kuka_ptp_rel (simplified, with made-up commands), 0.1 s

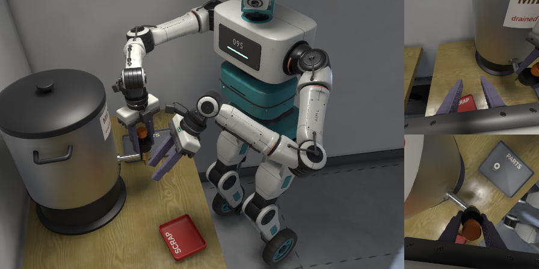R joints 86 10 -80 71 83 -98 144, 525 -27 957, 0 0 -100, -100 -10 0, 47. L joints 61 39 -50 111 -129 84 33, 580 139 1011, 59 -24 -77, -38 -93 0, 48. Torso joints 370. Base. Camera 954 859 1837, -46 -60 -66, -79 61 -1

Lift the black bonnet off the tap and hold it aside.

R: PTP_REL {A1 -0.06, A2 0.05, A3 0.08, A4 0.12, A5 -0.08, A6 -0.02, A7 -11.56}
R: GRIP(37.5)
